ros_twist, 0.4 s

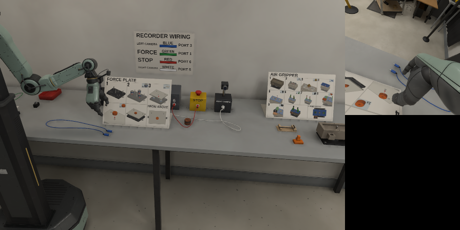R 124 -506 959, 34 -27 -90, -90 20 -40, 47, tips 20 10 149, 19 102 150, 8 52 89, -13 49 80. Base. Camera -1243 -957 1720, 86 3 -51, 3 -100 0

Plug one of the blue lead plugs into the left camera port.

twist: {linear: {x: -0.051, y: 0.031, z: -0.105}, angular: {x: 0.24, y: 0.17, z: 0.01}}
gripper: {position: 0.048}
thumb: {thumb_x: 0.000, thumb_y: 0.000, thumb_z: 0.000}
index: {index_x: 0.000, index_y: 0.000, index_z: 0.000}
middle: {middle_x: 0.000, middle_y: 0.000, middle_z: 0.000}
ring: {ring_x: 0.000, ring_y: 0.000, ring_z: 0.000}
cmd_vel: {linear: {x: 0.000, y: 0.000}, angular: {z: 0.000}}
